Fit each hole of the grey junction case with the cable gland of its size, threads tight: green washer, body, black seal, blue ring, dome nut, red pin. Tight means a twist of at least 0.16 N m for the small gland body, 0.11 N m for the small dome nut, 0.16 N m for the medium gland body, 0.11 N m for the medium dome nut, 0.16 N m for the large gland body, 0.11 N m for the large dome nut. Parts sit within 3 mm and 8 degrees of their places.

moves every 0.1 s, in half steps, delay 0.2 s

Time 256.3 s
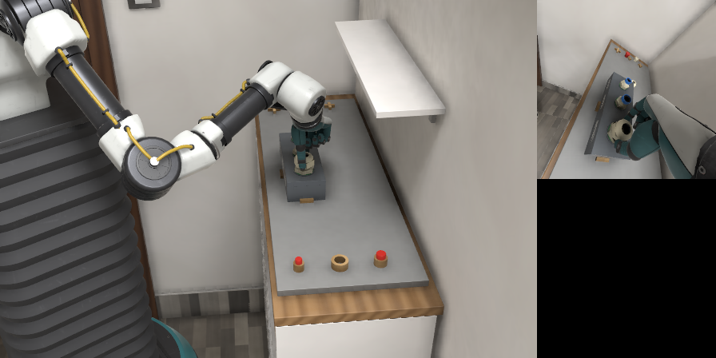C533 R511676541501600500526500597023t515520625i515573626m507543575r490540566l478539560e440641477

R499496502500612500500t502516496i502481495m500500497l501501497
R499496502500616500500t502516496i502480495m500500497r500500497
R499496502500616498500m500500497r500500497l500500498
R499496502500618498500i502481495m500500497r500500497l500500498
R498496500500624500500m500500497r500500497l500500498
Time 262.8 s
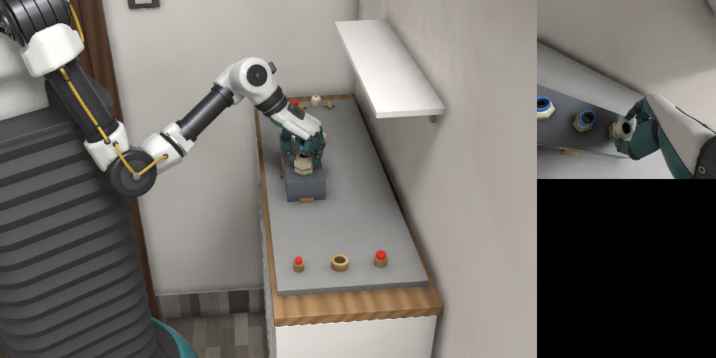C533 R511677541501600501595500470020t515523624i515572625m506545563r490542556l478542551e422661514

R498496500498470500500t500498500i500502500
R498496500498418500500t501496500i500504500
R498498499498388500500t501494500i500505500m500499503r500499502l500499501
R498496499498376499500t500494500i500505500m500499507r500497503l501497503
R498496500500376498500t500496500i500502500m500498507r500498506l500499504
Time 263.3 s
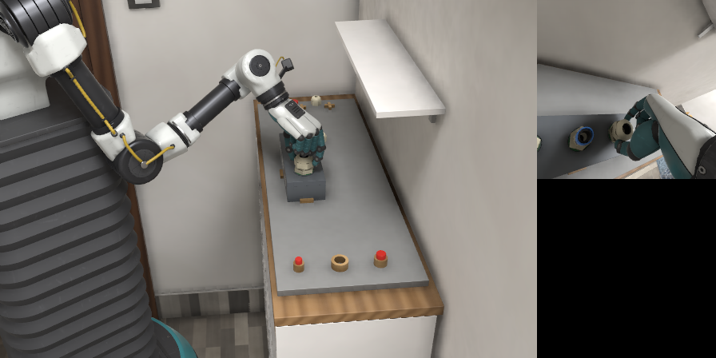C533 R511676541501600501589500455025t515520625i515575625m506545563r490542556l478542551e423661520

R497496503500378500500t500499500m500500506r500499504l500499503
R497498503500382502500m500500504r500500503l500500502
R497496503500384502500t500501500m500500503r500500502l500500503
R497496503500386502500t500506500i500495500m500500502r500500504l501500504
R499496502502388500500t500505500
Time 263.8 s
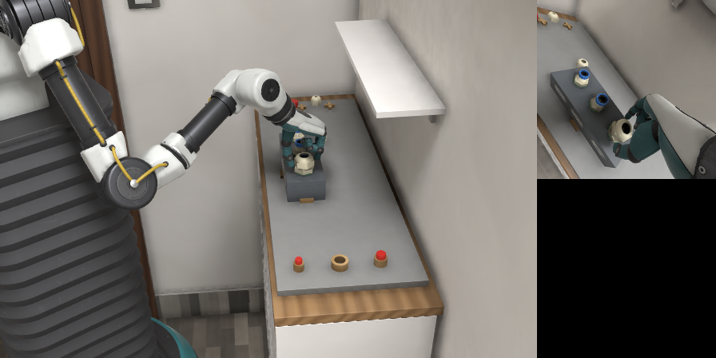C533 R511677540501600499586500551032t515514625i515579625m506543572r490540562l478539555e427653486

R499496502502392500500t500505500i500495500
R500494502502432500500t500504500i500495500
R499494504502486501500t500504500i500501500
R498498500502544501500t500501500i500498500
R496498501502582500500t500508498i501492498m500500499r500501498l500500499
